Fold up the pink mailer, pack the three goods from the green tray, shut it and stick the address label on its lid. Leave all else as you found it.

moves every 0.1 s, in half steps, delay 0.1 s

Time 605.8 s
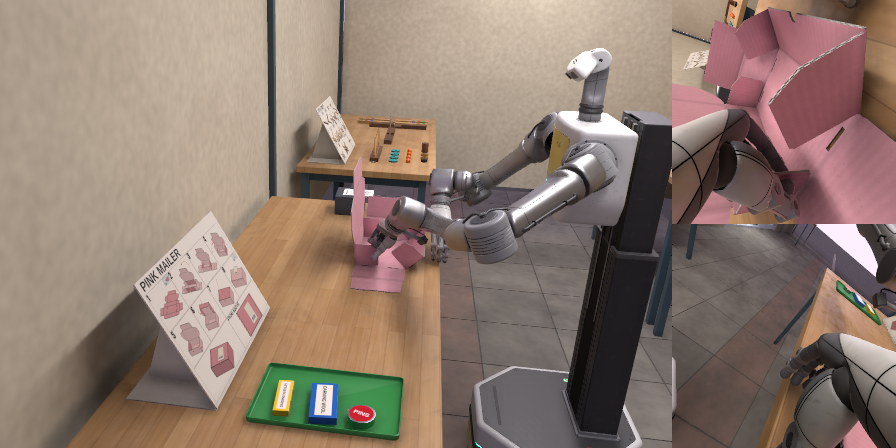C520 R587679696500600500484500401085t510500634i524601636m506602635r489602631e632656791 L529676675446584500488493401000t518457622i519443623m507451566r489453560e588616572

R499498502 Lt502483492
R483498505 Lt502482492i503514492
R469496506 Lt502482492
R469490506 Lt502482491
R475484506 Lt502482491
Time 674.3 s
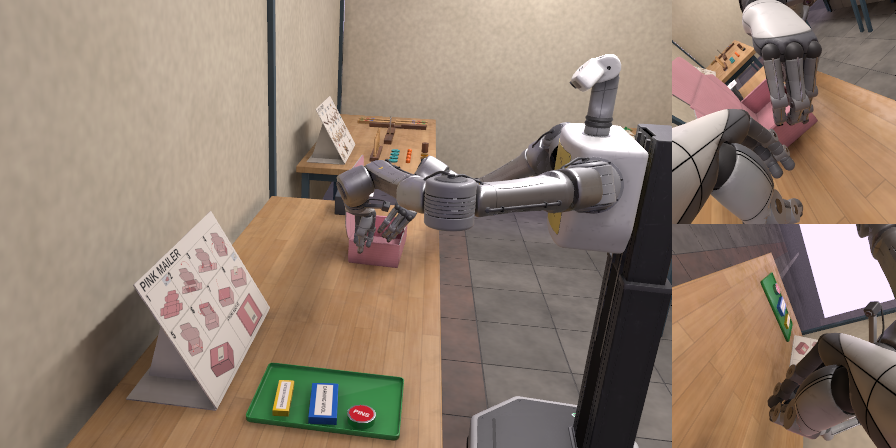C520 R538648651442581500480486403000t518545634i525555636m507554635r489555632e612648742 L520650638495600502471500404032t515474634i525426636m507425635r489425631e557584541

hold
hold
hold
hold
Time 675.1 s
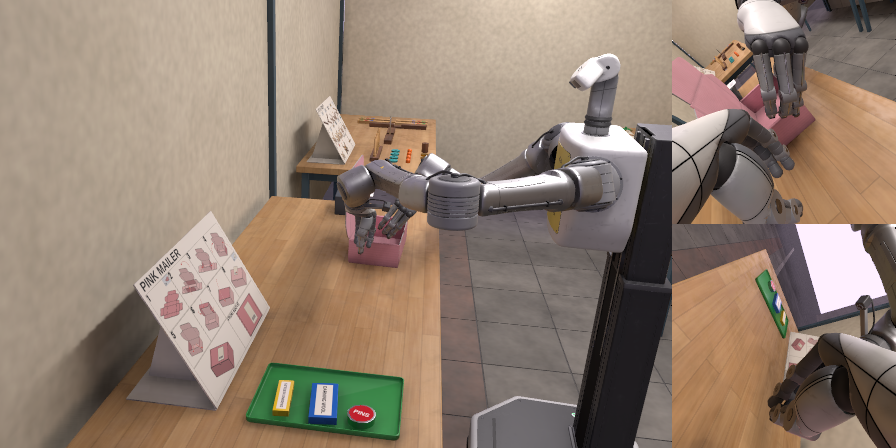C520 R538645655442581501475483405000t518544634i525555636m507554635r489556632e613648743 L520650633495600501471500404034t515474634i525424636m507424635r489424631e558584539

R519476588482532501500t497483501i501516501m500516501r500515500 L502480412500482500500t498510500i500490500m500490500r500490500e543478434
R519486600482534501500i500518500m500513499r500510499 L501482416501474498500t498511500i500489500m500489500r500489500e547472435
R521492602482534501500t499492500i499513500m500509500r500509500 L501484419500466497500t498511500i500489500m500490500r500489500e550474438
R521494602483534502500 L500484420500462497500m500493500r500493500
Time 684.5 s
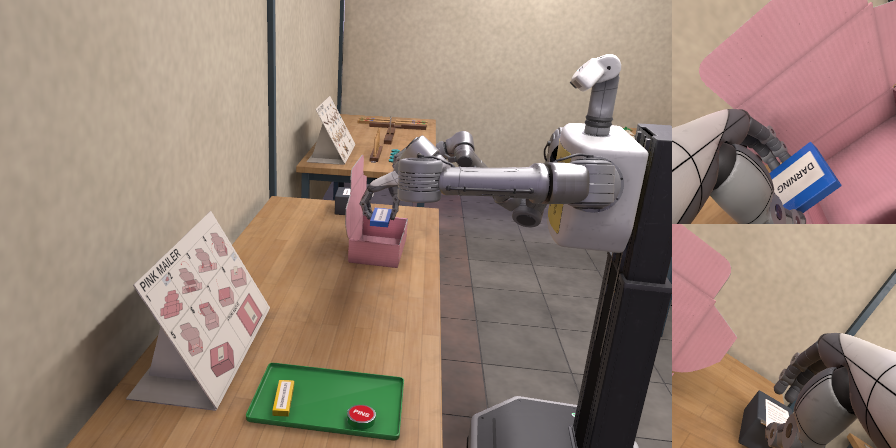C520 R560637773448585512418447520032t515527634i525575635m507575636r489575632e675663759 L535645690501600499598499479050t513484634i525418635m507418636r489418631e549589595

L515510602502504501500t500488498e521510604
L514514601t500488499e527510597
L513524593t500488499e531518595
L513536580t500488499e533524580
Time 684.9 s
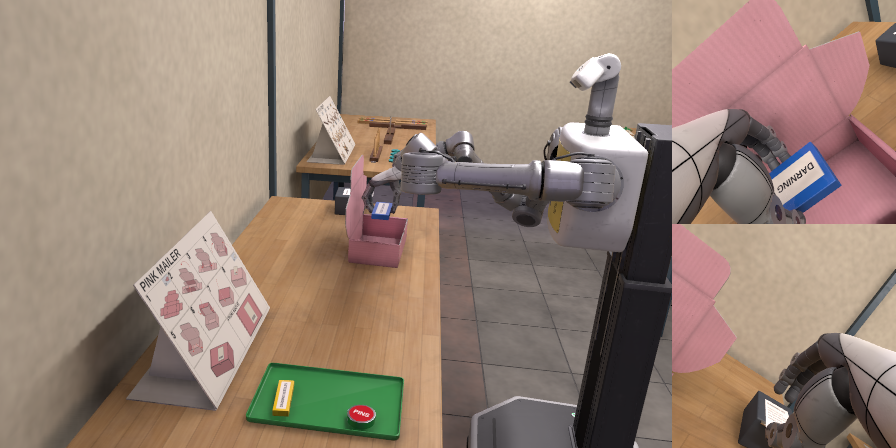C520 R560637773448585512418447520032t515527634i525575635m507575636r489575632e675663759 L538648709501600499597499477050t513484634i525418635m507418636r489418631e553591612

L507546549t500488499
L501546518t500488499
L500530500t500487499m499504499
L499510494t500487499
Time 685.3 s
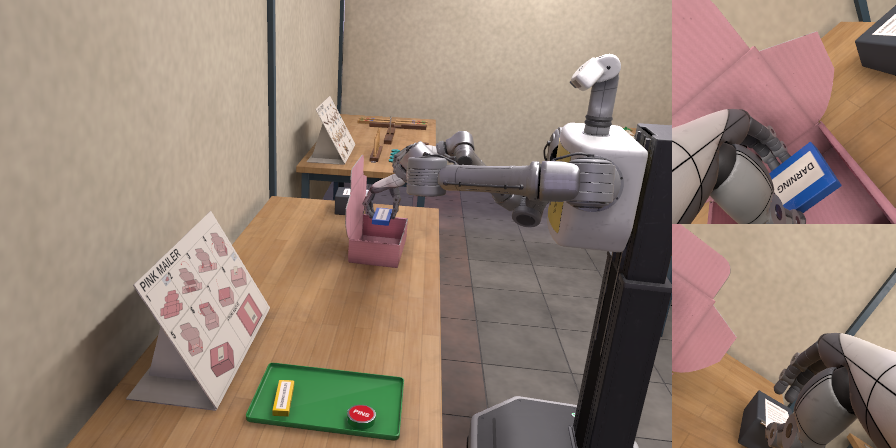C520 R560637773448585512418447520032t515527634i525575635m507575636r489575632e674663759 L539658719500600499597500477050t513484634i525418635m507418636r489418631e558597623

L501498496t499488498
Lt499488498i500506500m500504499
Lt499488498
Lt499488499
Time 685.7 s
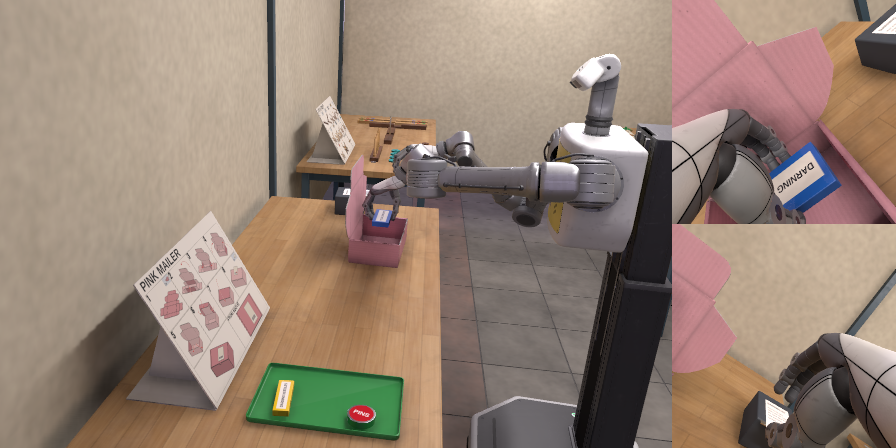C520 R560637773448585512418447520032t515527634i525575635m507575636r489575632e675663759 L539658719500600500597500477050t513484634i525418636m506418635r489418631e558597623

L499498494t499488498
Lt499487498
L499498494t499487498
L501498496t499488499
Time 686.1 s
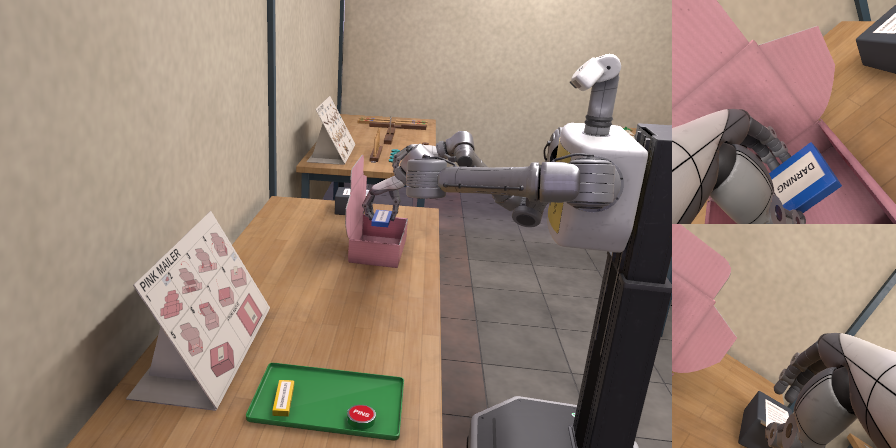C520 R560637773448585512418447520032t515527634i525575635m507575636r489575632e675663759 L539658718500600500597500477050t513484634i525418636m506418635r489418631e558597623

Lt499488499
Lt499488499
L501514498t499487499
L501542498t499487498
L501566498t499487498e511540509
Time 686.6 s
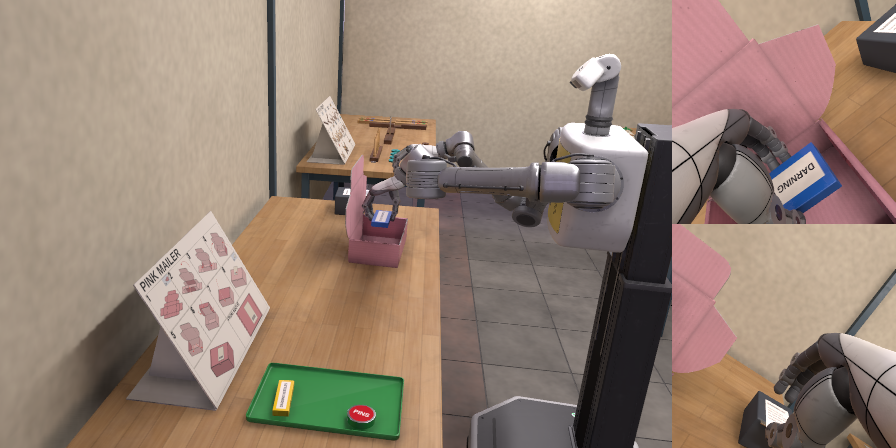C520 R560637773448585512418447520032t515527634i525575635m507575636r489575632e675663759 L539660718500600500597500477050t513484634i525418636m506418635r489418631e558600623

L501574498t499487498i499506499e512542510
L503568500t499488499e514540508
L501556498t499488499e512534507
L501538498t499488499
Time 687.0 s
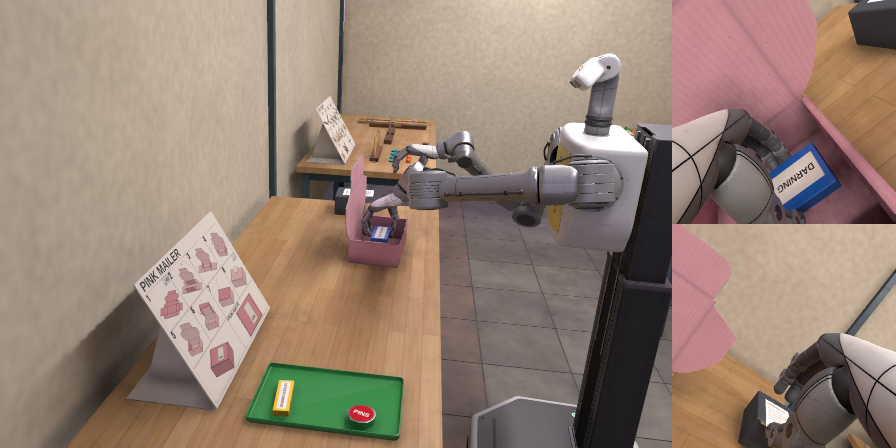C520 R560637773448585512418447520032t515527634i525575635m507575636r489575632e675663759 L539676719500600499597500477050t513484634i525418636m506418635r489418631e561608624

L503520497t499487498r500501500
L503506497t500494499i500503499m500502499
Lt500501500i500501500m500500501r500501500
Li500499500m500499500r500499500
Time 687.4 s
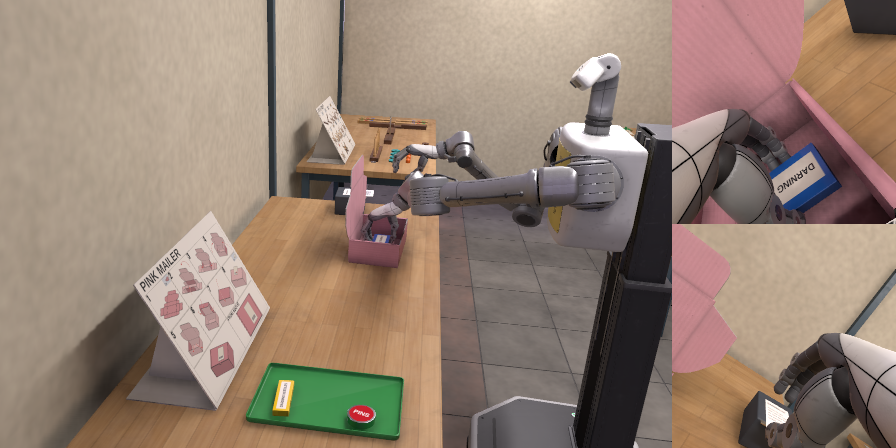C520 R560637773448585512418447520032t515527634i525575635m507575636r489575632e675663759 L539680718500600500597500477052t513486634i525418635m506418635r489418631e561610624

hold
Lt500499500i500499500m500499500r500498500
Lt500501500i500498500m500498500r500498500
Lt499504500i500495500m500495500r500495500
Lt499507500i500491500m500491500r500491500
Lt499504500
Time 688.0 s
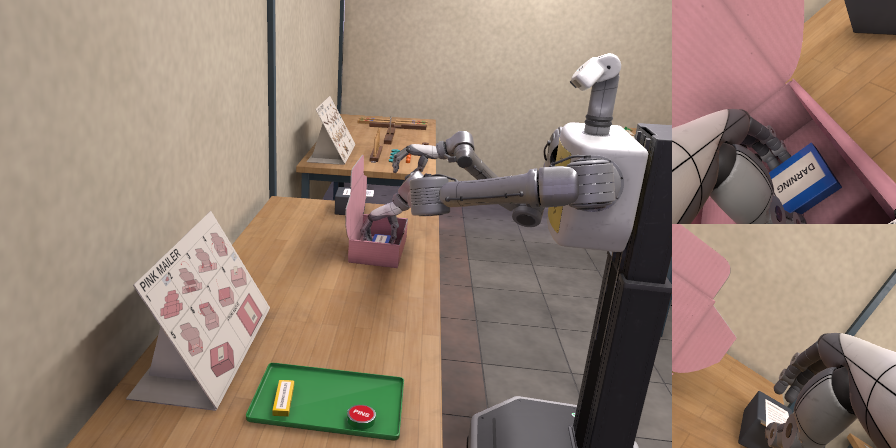C520 R560637773448585512418447520032t515527634i525575635m507575636r489575632e675663759 L539680718500600500597500477060t512489634i525413636m506413636r489414631e561610624

Lt500501500
Lt500499500i500499500
hold
Lt500499500
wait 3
L501488498
L501466498
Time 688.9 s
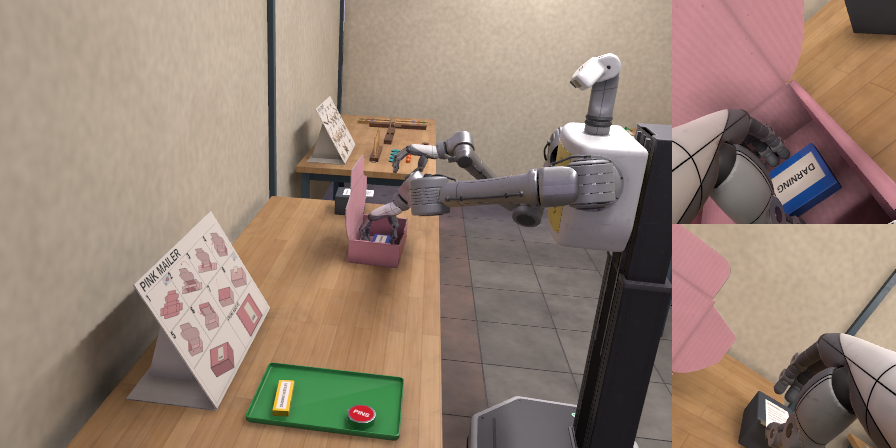C520 R560637773448585512418447520032t515527634i525575635m507575636r489575632e675663759 L539680718500600500597500477067t512491634i525407636m506407636r489408631e561610624

L501438498
L503412497e487448497
L503398497e487440497
L501398498e491444498
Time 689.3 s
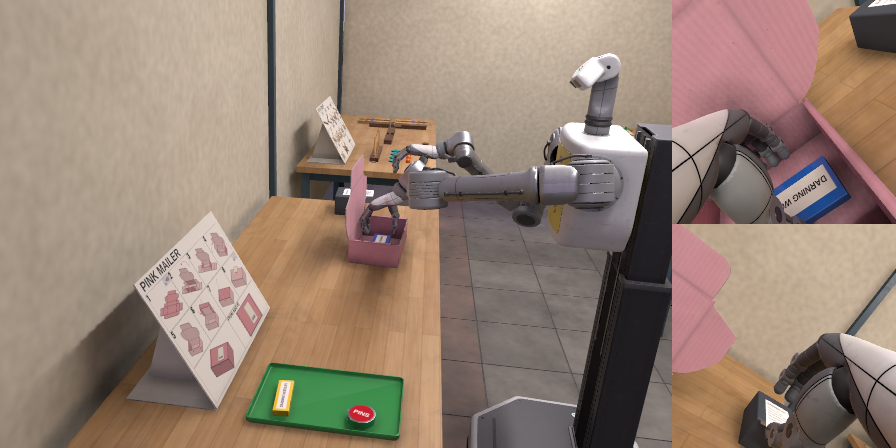C520 R560637773448585512418447520032t515527634i525575635m507575636r489575632e675663759 L539665718500600500597500477067t512491634i525407636m506407636r489408631e558600623

L500410487t500497500i500503500m500504500r500504500e489448491
L496422466t501494500i500506500m500507500r500505500
L493442438t501491500i500509500m500505500r500505500
L490464410t501496500i500505500m500505500r500505500
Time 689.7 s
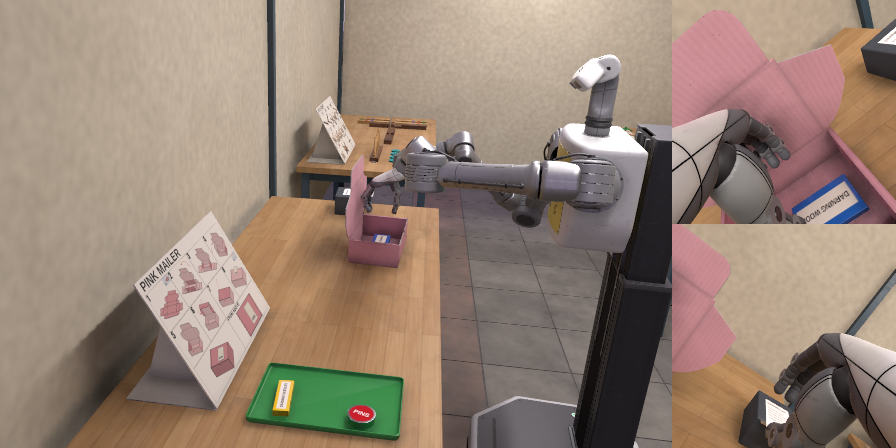C520 R560637773448585512418447520032t515527634i525575635m507575636r489575632e674664760 L538648714500600500597500477059t512487634i525412636m506412636r489412631e554590616

L490482392t501497500i500505500m500505500r500505500e470490406
L489490386500498500500t500500499i500501500m500501500e475490397
L486492386498496499500t500495499i500504499m500501499
L485494385t500499500i500501500m500501500
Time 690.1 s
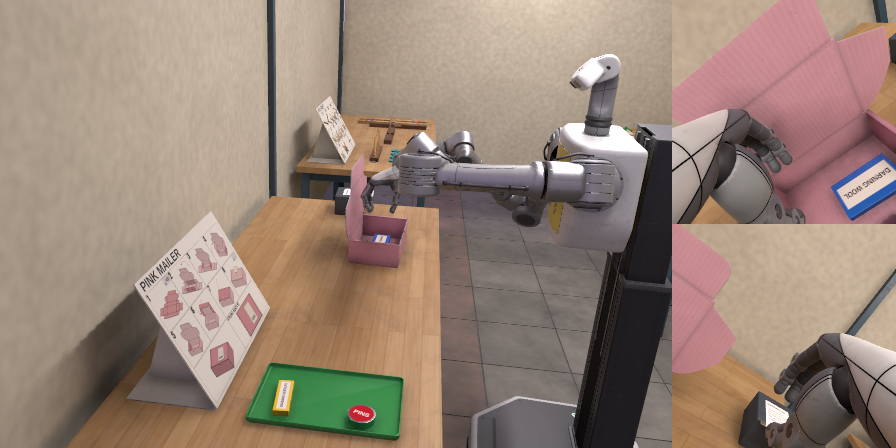C520 R560637772448585512418447520032t515527634i525575635m507575636r489575632e675664759 L536644692499600501598501478050t513483634i525417636m506416636r489417631e549588594

L484494387498496499500i500501500m500501500
L481494387t500496500i500503500m500502500e500494395
L479494386498496499500t500499500i500499500m500501500e507486393
L476492386i500499500e510488392
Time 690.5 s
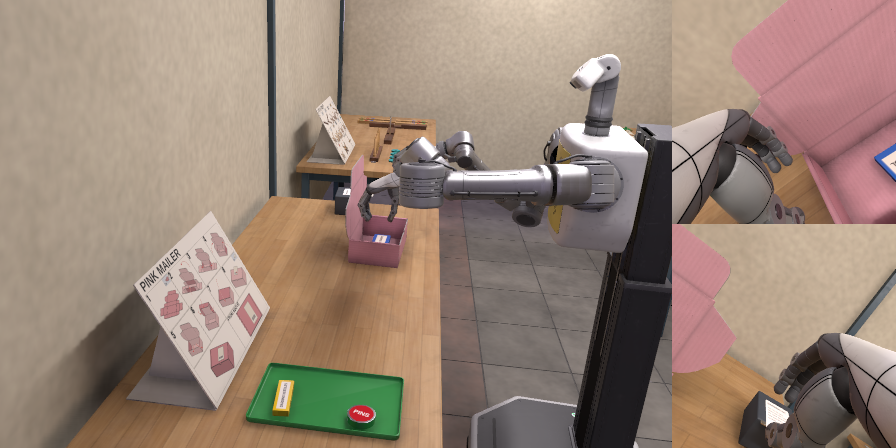C520 R560637773448585512418447520032t515527634i525575635m507575636r489575632e675663759 L532642672499600500598501480046t513481634i525419635m506417635r489417631e548588577

L477492389498498499500e518490391
L475490390500496500500e526490395
L473492391e533486398
L470490391498496499500
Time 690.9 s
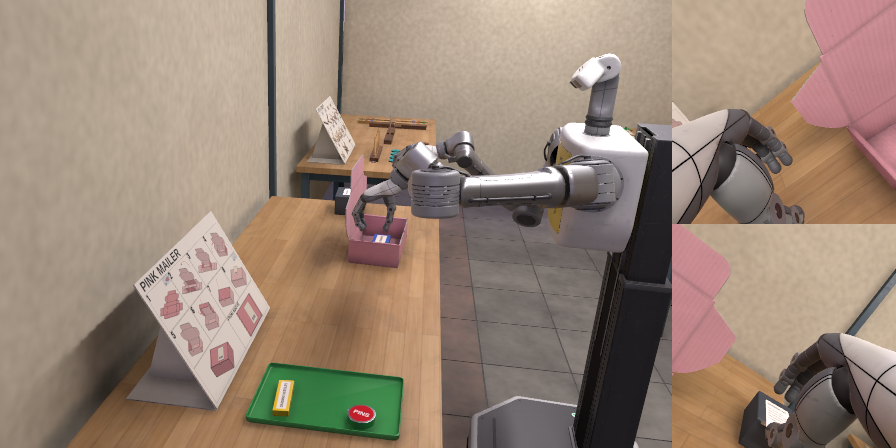C520 R560637773448585512418447520032t515527634i525575635m507575636r489575632e675663759 L527641648500600500598501482046t514480634i525418635m506418635r489417631e552585553

L470494391
L469494392500498500500
L466498393500496500500
L465500394e552482426
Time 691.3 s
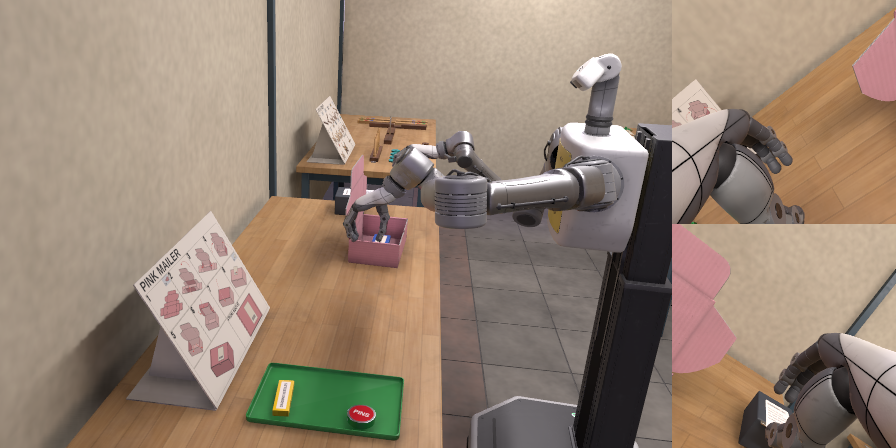C520 R560637772448585512418447520032t515527634i525575635m507575636r489575632e675663759 L520639625500600500599500484046t514480634i525418635m506418635r489417631e562582532

L463502393500496500500e553480435
L463504393e553482440
L462504395500496500500
L460506396
